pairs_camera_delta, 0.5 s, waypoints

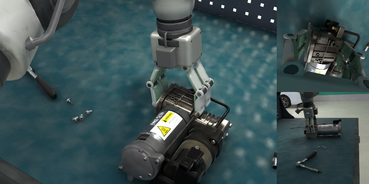R 84 15 824, 12 86 49, 85 17 -50, 79. Camera 576, 3 -80 -61

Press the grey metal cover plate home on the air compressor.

position x=+1 y=+0 z=+2 rotation rx=-3.2 ry=-1.4 rz=+1.8
